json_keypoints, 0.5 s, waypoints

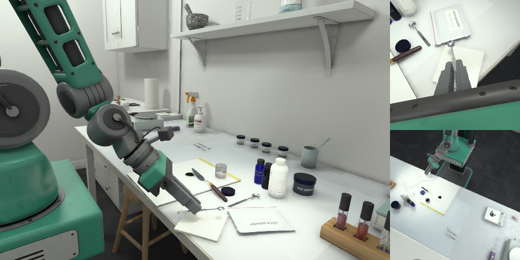R 390 -86 46, 60 -37 -71, -53 -85 1, 8. Camera 84 -476 348, 59 77 -24, 80 -60 4
{"arm": {"points": [318.2, -41.0, 131.6, 396.9, -74.0, 46.1, 382.4, -97.5, 46.3]}}

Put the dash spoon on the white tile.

{"arm": {"points": [318.3, -49.9, 115.9, 395.4, -85.8, 30.6, 384.8, -103.0, 30.7]}}
